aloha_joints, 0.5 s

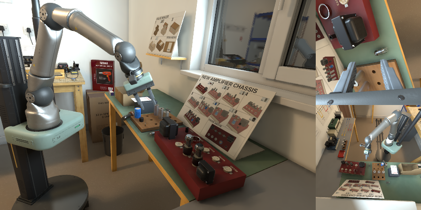R joints -2 17 -9 98 26 49 44, 601 6 172, 34 25 -91, -83 -36 -41, 42. Torso joints 368. Base. Camera 818 -646 411, -24 91 -33, 96 28 6
[-0.033, 0.292, -0.161, 1.717, 0.449, 0.852, 0.775, 0.38, 0.368, 0.000, 0.000, 0.000]

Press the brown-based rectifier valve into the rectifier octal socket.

[-0.067, 0.126, -0.118, 2.057, 0.667, 0.803, 0.962, 0.38, 0.368, 0.000, 0.000, 0.000]
